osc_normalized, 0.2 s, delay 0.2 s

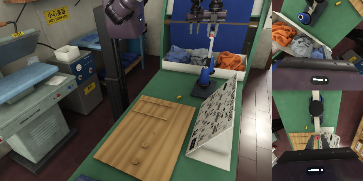R 549 -67 427, 0 -1 -100, 99 -16 1, 24. L 458 157 372, 1 0 -100, -94 -33 0, 33. Base. Camera 434 -1101 756, -27 78 -57, 96 27 -9

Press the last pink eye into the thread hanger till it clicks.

[-0.001, -0.002, 0.003, 0.000, 0.000, 0.000, 0.40, 0.000, 0.000, 0.000, 0.000, 0.000, 0.000, 0.40, 0.000, 0.000, 0.000]
